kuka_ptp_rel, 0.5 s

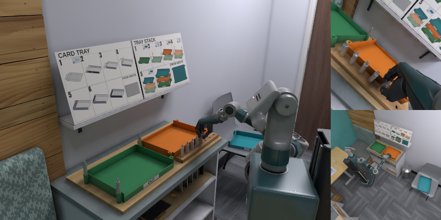R joints 120 123 -99 103 85 -61 -10, 333 -606 884, 20 -4 -98, 96 -20 20, 9, tips 15 34 124, 21 58 125, 4 58 125, -13 53 121, -27 55 110. Torso joints 541. Base. Camera 161 766 1566, 24 -90 -36, -97 -26 0

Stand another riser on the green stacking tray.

PTP_REL {A1 -0.74, A2 -4.14, A3 9.39, A4 -0.92, A5 1.53, A6 -8.60, A7 2.65}
GRIP(0.0)
SET_thumb({thumb_x -0.6, thumb_y 1.4, thumb_z -0.5})
SET_index({index_x -0.1, index_y -1.4, index_z 0.1})
SET_middle({middle_x 0.7, middle_y -1.8, middle_z 0.3})
SET_ring({ring_x 0.0, ring_y -1.1, ring_z 0.0})
SET_little({little_x 0.0, little_y -1.2, little_z 0.0})
